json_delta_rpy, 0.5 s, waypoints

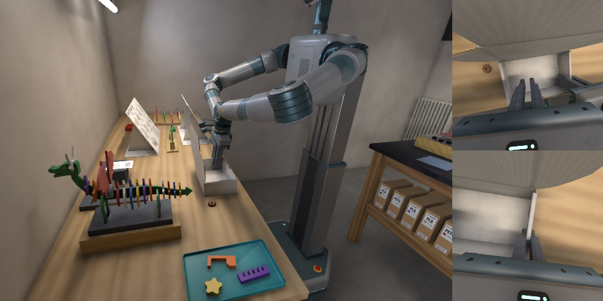R 516 -68 912, 14 0 -99, 1 -100 0, 9. L 543 91 1001, 7 -16 -98, 0 -99 17, 14. Base. Camera 786 983 1478, -28 -87 -40, -96 29 4

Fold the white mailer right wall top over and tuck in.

{"right": {"position": {"x": -0.2, "y": 0.1, "z": 0.1}, "rotation": {"roll": 0.3, "pitch": 0.0, "yaw": 0.1}, "grip": 0.05}, "left": {"position": {"x": 35.9, "y": -111.6, "z": -6.1}, "rotation": {"roll": -17.8, "pitch": 3.3, "yaw": -1.3}, "grip": 0.05}, "base": {"forward": 0.2, "left": -0.1, "turn_left": 0.0}}
